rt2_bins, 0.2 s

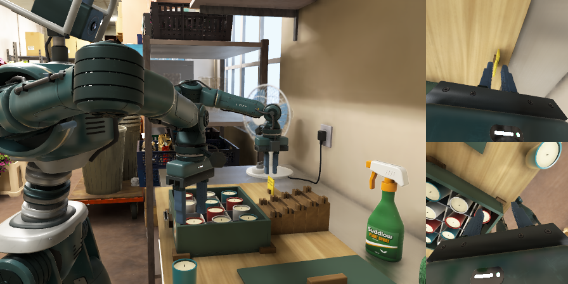R 364 -146 125, 0 0 -100, -54 -84 -1, 61. L 604 373 95, 0 0 -100, 98 21 0, 19. Base. Camera 430 -898 407, -3 99 -16, 100 3 1

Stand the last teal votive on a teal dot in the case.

0 128 93 125 128 128 128 114 128 128 128 128 128 128 211 128 128 128
